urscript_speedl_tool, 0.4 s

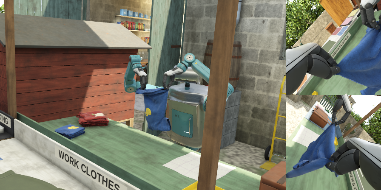R 22 349 1899, 6 98 -16, 39 -17 -91, 0, tips 16 43 122, 19 58 125, 4 54 124. L 169 312 1752, -15 99 -8, 88 17 45, 0, tips 18 -43 123, 19 -55 126, 5 -48 122. Base. Camera 718, 1 20 98, 100 -6 0

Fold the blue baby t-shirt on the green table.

speedl(in_tool([0.003, -0.057, -0.008, -0.01, 0.07, -0.35]), a=5) # right
rq_move(255) # right
set_thumb([0.000, 0.000, 0.000]) # right
set_index([0.000, 0.000, 0.000]) # right
set_middle([0.000, 0.000, 0.000]) # right
speedl(in_tool([0.044, -0.012, 0.000, 0.00, 0.02, 0.13]), a=5) # left
rq_move(255) # left
set_thumb([0.000, 0.000, 0.000]) # left
set_index([-0.002, 0.003, 0.000]) # left
set_middle([0.000, 0.000, 0.000]) # left
set_base([0.000, 0.000, 0.000])
